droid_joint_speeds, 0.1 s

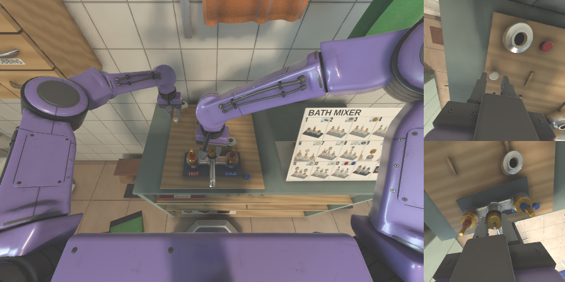R joints 135 7 50 110 -33 -61 96, 395 -2 135, 0 0 -100, -13 -99 0, 31. L joints 106 17 43 62 -31 -75 51, 628 177 63, 0 0 -100, 1 -100 0, 34. Torso joints 686. Base. Head 0 57. Camera 120 0 628, 54 0 -84, 0 -100 0

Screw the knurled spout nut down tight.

[0.38, -0.39, -0.32, 0.00, 0.67, 0.36, 1.59, 0.75, 0.00, 0.00, 0.00, 0.00, 0.00, 0.00, 0.00, 0.64, 0.001, 0.000, 0.000, 0.00, 0.00, 0.00]
